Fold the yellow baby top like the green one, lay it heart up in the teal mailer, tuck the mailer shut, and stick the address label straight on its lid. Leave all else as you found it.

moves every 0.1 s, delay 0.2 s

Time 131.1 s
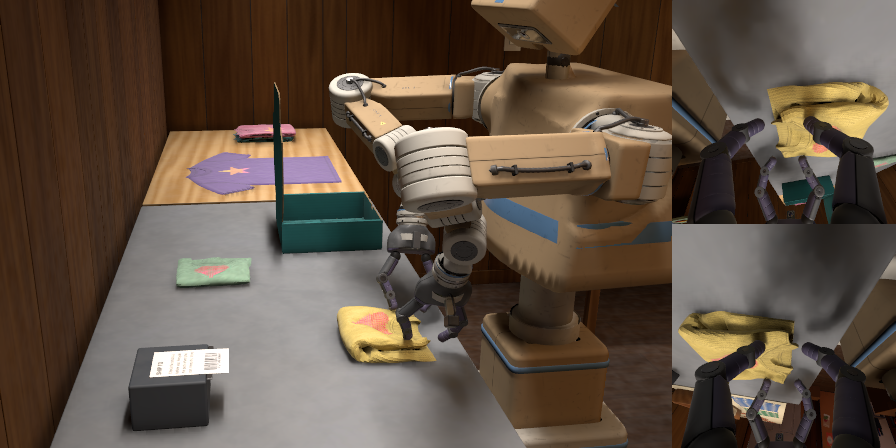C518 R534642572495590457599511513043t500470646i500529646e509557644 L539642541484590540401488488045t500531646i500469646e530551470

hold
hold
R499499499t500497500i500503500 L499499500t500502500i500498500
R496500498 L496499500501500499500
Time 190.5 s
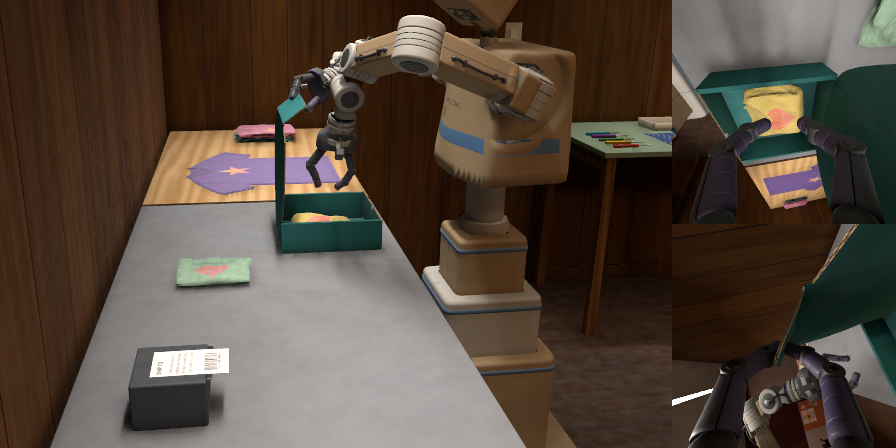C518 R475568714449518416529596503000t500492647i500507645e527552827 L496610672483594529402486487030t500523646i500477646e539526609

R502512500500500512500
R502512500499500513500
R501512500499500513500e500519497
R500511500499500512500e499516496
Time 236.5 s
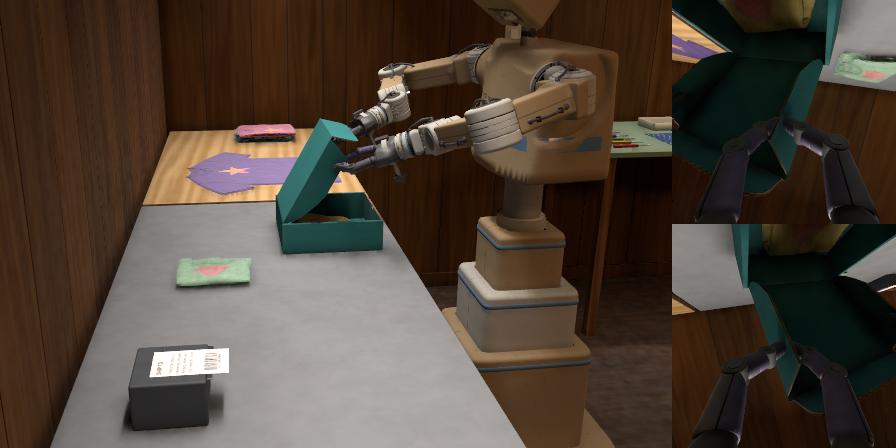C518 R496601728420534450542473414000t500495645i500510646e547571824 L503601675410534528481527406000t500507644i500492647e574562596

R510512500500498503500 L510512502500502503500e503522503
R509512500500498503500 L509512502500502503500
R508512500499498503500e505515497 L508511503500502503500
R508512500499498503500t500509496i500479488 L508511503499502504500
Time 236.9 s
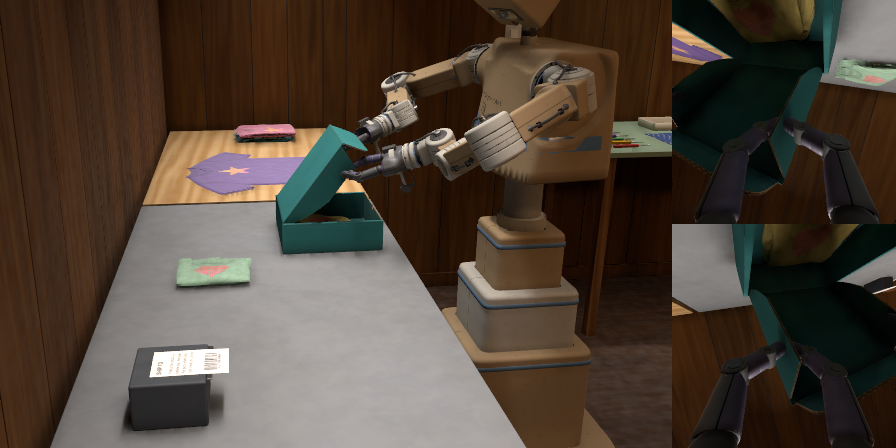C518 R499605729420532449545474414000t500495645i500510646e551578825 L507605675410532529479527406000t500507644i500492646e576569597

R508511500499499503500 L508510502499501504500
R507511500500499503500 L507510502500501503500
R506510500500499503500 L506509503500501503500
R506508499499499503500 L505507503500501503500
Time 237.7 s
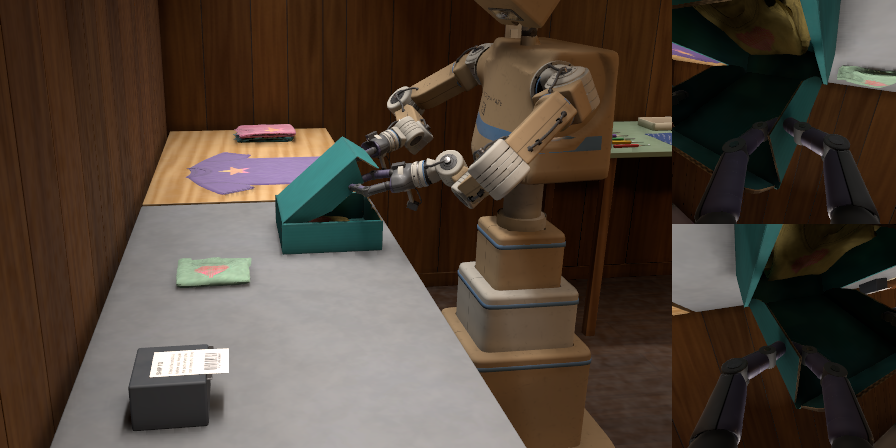C518 R504613729419525446548475416000t500495645i500510646e556590823 L512613676408525531476525406000t500507644i500492646e579584600

hold
hold
R503503499502500500500 L502501502498500500500
R504505500503500500500 L504504501497499500500t500492497i500521488
R504506501504500501500 L504505501495499500500
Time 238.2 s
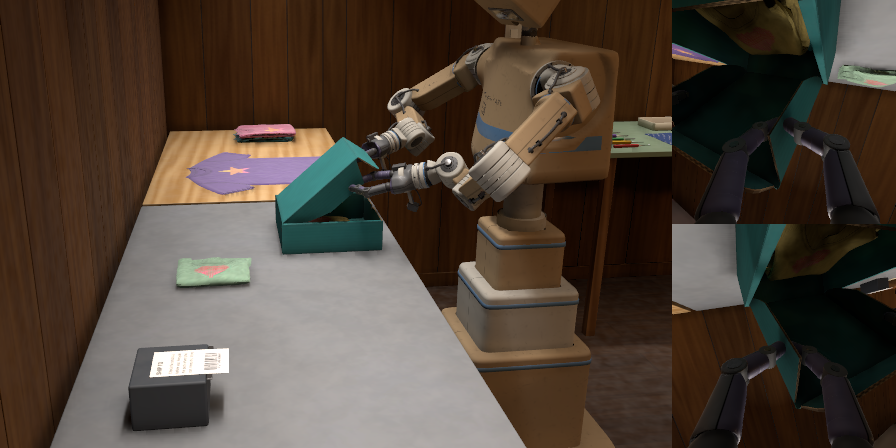C518 R504613730419524447548475416000t500495645i500510646e556591823 L512613676408524531475525406000t500507644i500492646e580585600

R504505501505500502500 L504505501494500500500
R503504501506500501500 L504503500494500500500
R503503501506499501500 L503503499494500500500
R502502501505499501500 L502502500495501500500
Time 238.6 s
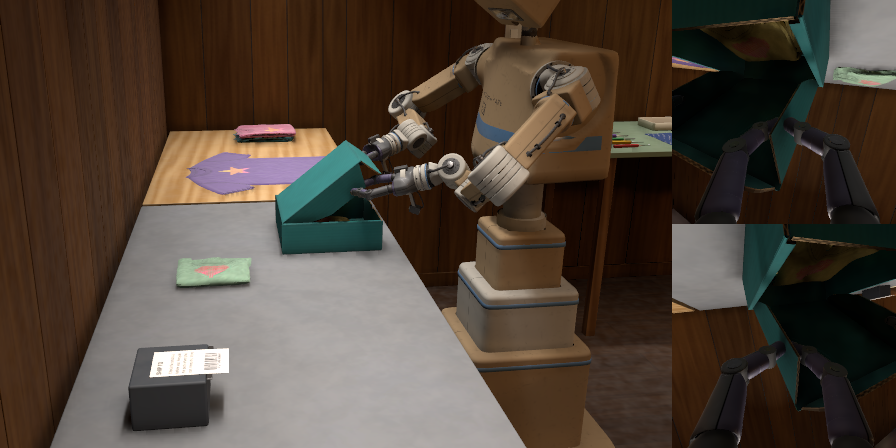C518 R505615730418526449547480414000t500495645i500509646e557593822 L513615675408526528477520405000t500507645i500492646e580587602

R502501501504500501500 L502500500496501500500e496496501
hold
hold
hold
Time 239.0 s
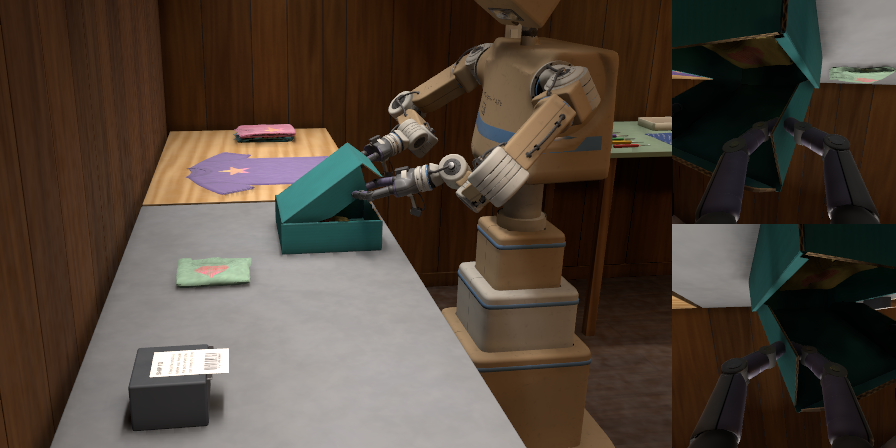C518 R506617731418529451548487413000t500494646i500509646e557593821 L514617674408529526477512403000t500507645i500493646e579588602

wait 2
Rt500504499i500489495
R502500499501499500500t500499500i500499500
Rt500498500i500502500
Rt500496500i500504500
Rt500491500i500507500
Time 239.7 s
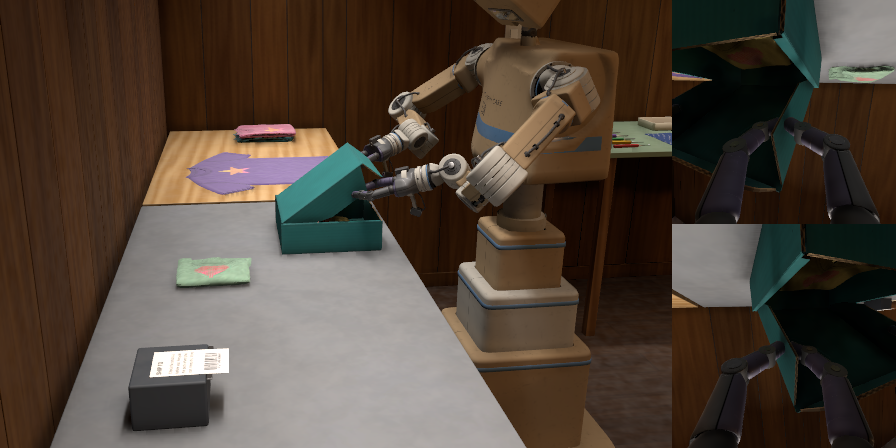C518 R506617731418529451548488413000t500493646i500510646e557593821 L514617674408529526477512403000t500507645i500493646e579587602

R501499500t500491499 L502499501
Rt500492499i500503500
Rt500496500
Rt500500501
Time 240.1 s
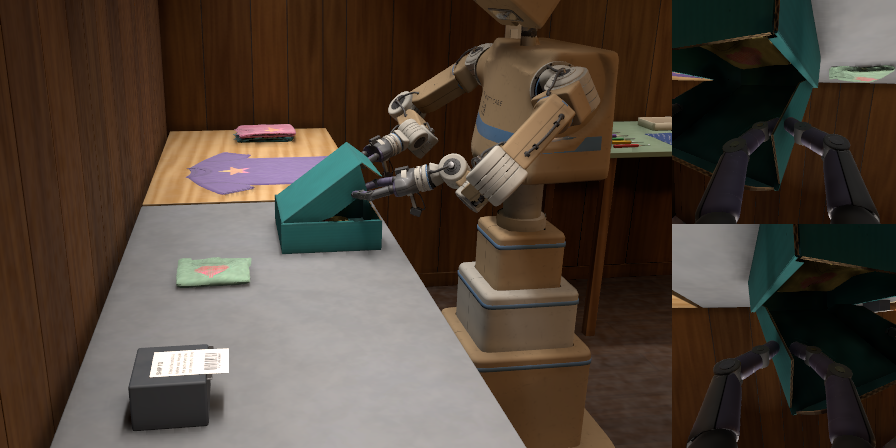C518 R506617731418529451548489413014t500485646i500515646e557593821 L513617674408529526477512403000t500507645i500493646e579587602

hold
Rt500502500
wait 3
R504499500
R508499501
R511500502e503505498
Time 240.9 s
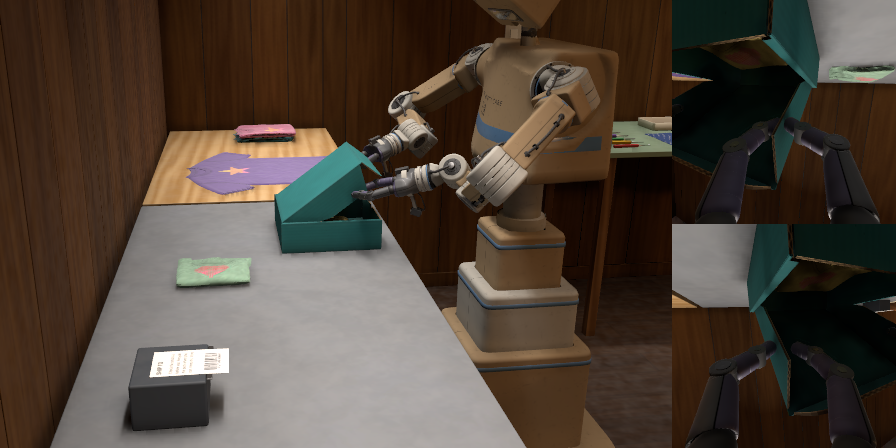C518 R506617731418529451548489413016t500483646i500516646e557593821 L514617674408529526476512403000t500507645i500493646e579587602

R512500503e504506498
R514500504e507508499
R515502506e509510500
R515502508e510509502
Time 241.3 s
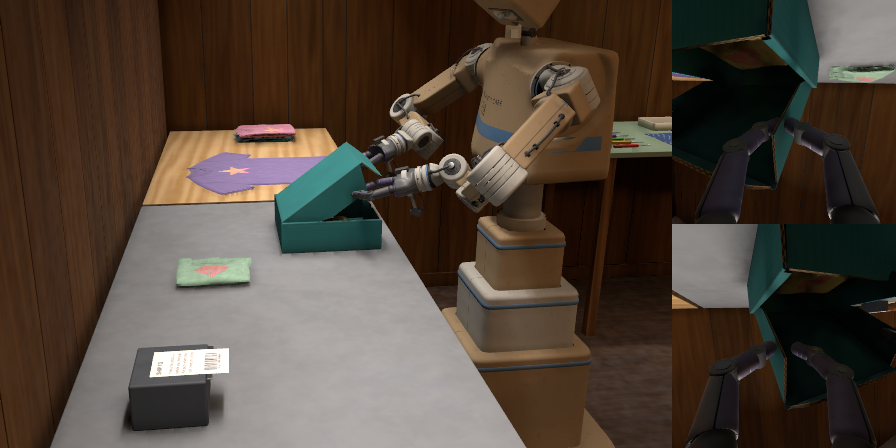C518 R509617732418529451548489413016t500483646i500516646e558595821 L514617674408529526476512403000t500507645i500493646e579587602

R514502510e513509505
R510501512500500499500e513501514
R504499515500498498500e507485524
R500498519500497496500
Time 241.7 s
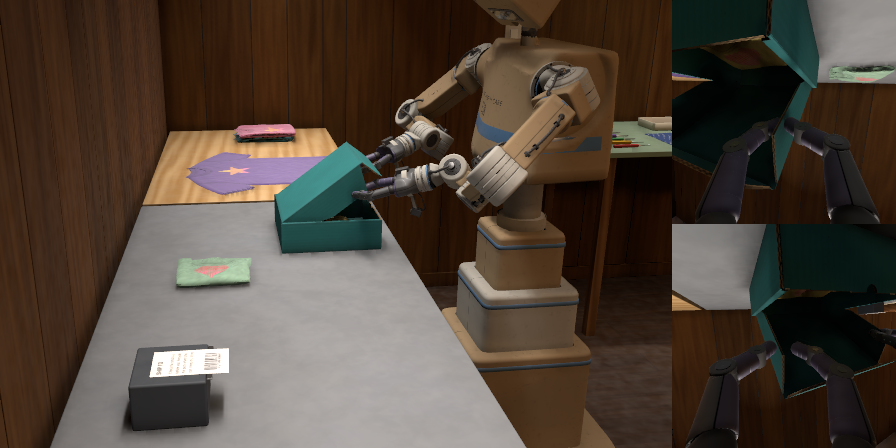C518 R515619735418530451548489413016t500483646i500516646e563600823 L514617674408529526476512404000t500507645i500493646e579587602

R498497522501496495500
R496496517501495494500
R495495511501494493500
R492492507501494492500
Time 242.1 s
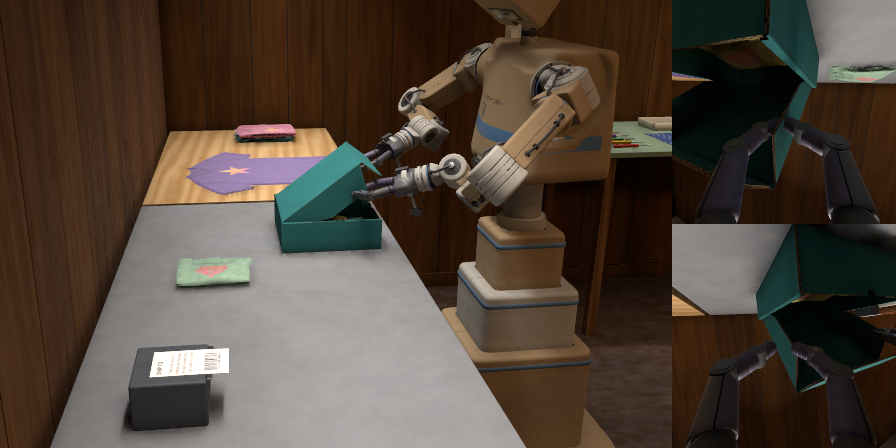C518 R515618743422534448551487415016t500483646i500516646e565589835 L514617674408529526476511404000t500507645i500493646e579587602

R489488504502493491500
R484484502502493490500
R480481503503493489500
R479480502503493489500
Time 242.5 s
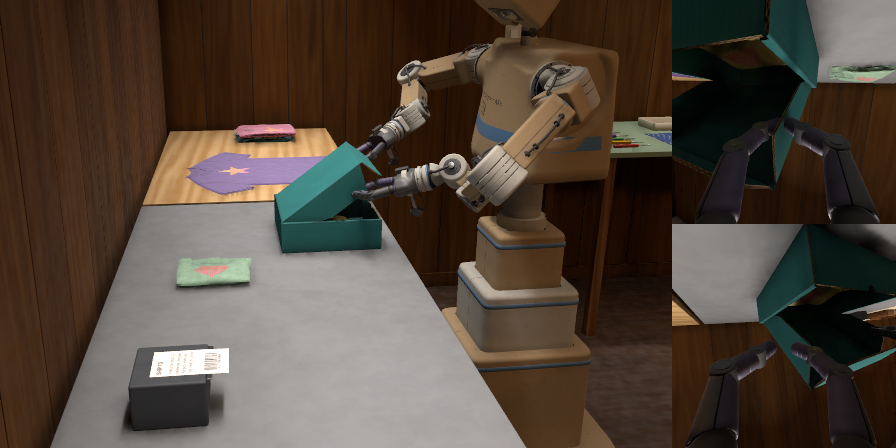C518 R512616746430542442556482419016t500483646i500516646e564570843 L514617674408529526476511403000t500507645i500493646e579587602

R479482501503493489500
R481486500502494490500
R482490497502494491500
R483493493502494492500
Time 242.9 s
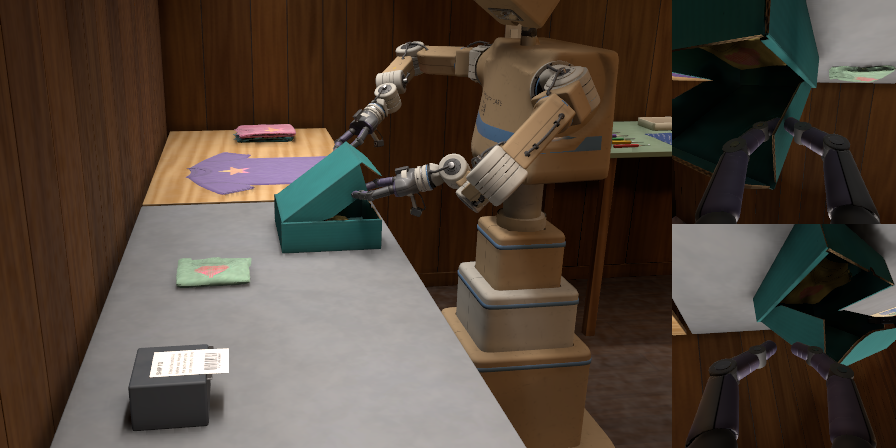C518 R503608747444553437561475425016t500483646i500516646e561555842 L514617674408529526476511403000t500507645i500493646e579587602

R483494487502495492500e480486478
R485495483502495493500
R486495480502495494500
R487495478501495493500
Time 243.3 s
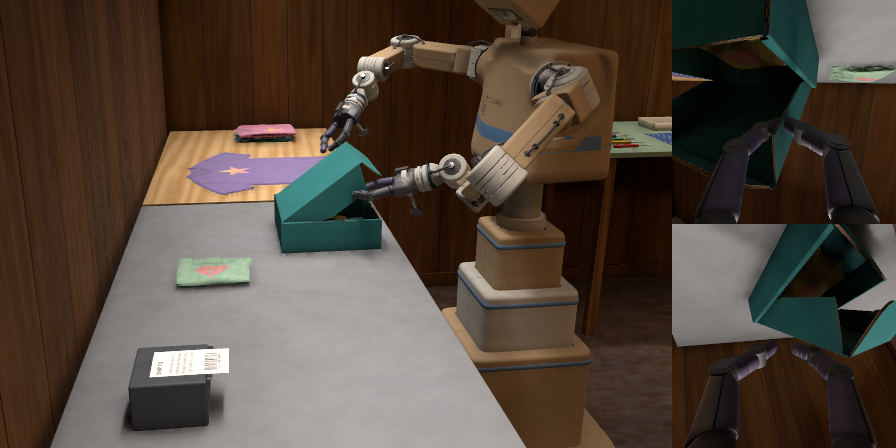C518 R495605744457561434564469429016t500483646i500516646e555549836 L514617674408529526477511403000t500507645i500493646e579588602

R488496477501495493500
R491497478501496494500
R493498479501497495500
R495499481501497496500
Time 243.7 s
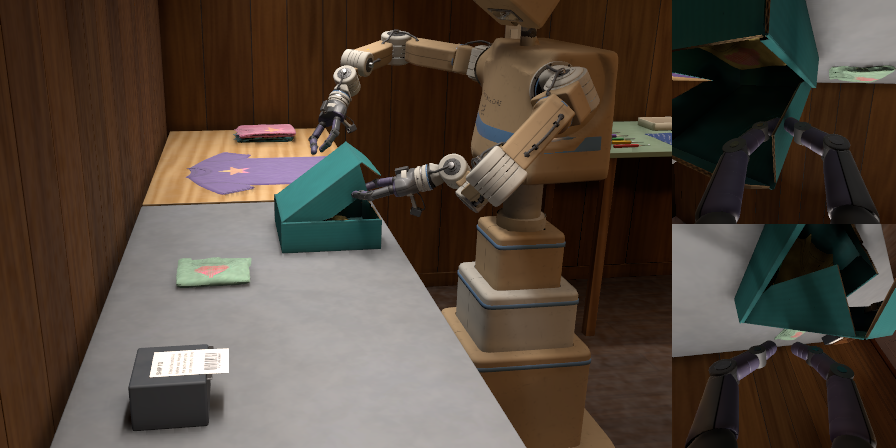C518 R489604735469567432565463434016t500483646i500516646e546546825 L513617674408529526476511403000t500507645i500493646e579588602

R496501480501498497500
R498503479501498498500
R499504480501498498500
R499505483500499498500
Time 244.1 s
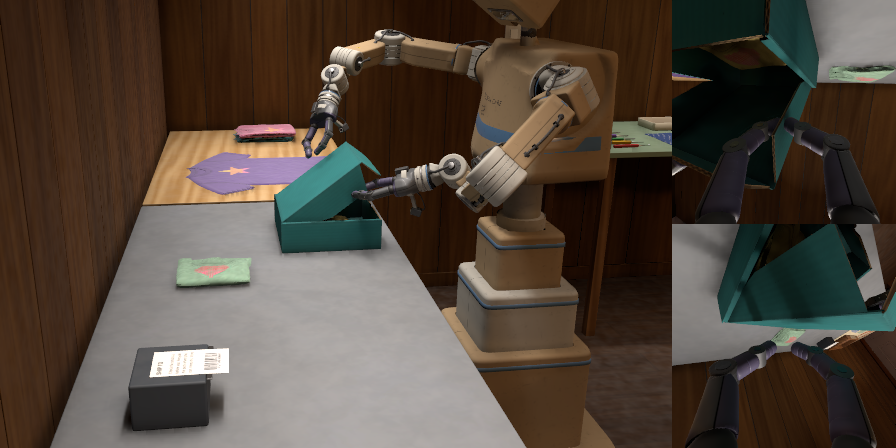C518 R486605726477569432566460436016t500483646i500516646e541545814 L513617674408529526476511403000t500507645i500493646e579588602

R499506487500499498500
R500506491
R501505496500499499500
R503506499
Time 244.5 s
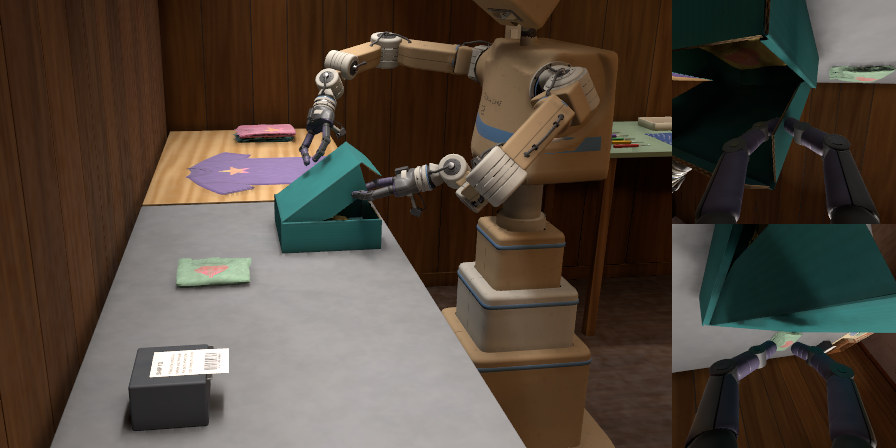C518 R485607718481571432566458438016t500483646i500516646e538547806 L513617674408529526476512403000t500507645i500493646e579588602

R506507501
R507505501
hold
R502499501
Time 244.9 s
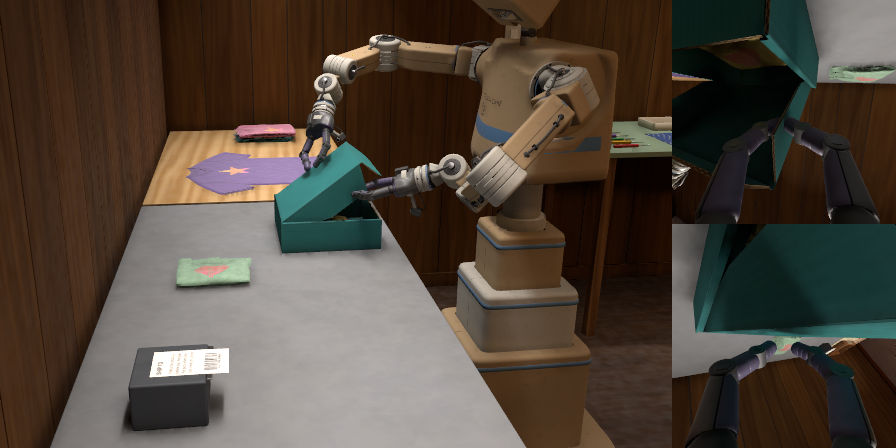C518 R486611717482571432566457438016t500483646i500516646e537549805 L513617674408529526476512404000t500507645i500493646e579588602

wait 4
R501499500
hold
R501499500
hold
hold
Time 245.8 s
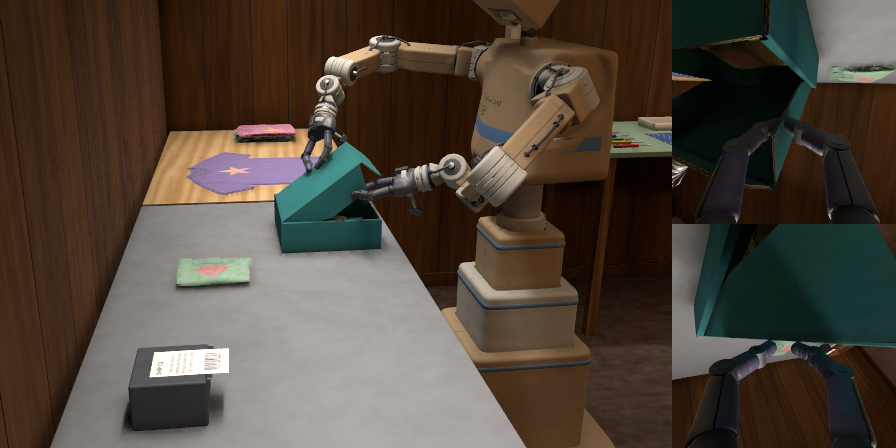C518 R486611717482571432566457438016t500483646i500516646e537549806 L513617674408529526476512404000t500507645i500493646e579588602

Lt500496499i500511495
Lt500499500i500501500
Lt500502500i500498500
Lt500504500i500496500
Lt500507500i500494499
Lt500508501i500493500
Lt500505501i500495500
hold
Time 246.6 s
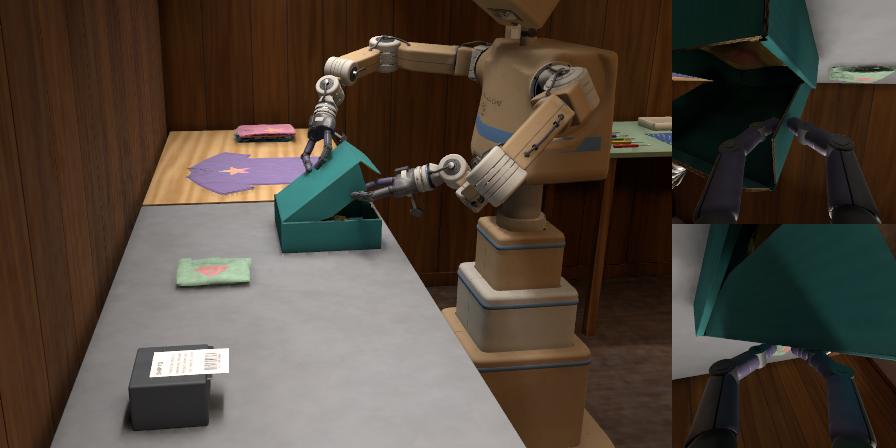C518 R486611717482571432566457438016t500483646i500516646e537549805 L513617674408529526476512404009t500513645i500488646e579588602

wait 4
Rt500501500
hold
L504499501
L508499501
L512500501e509512502
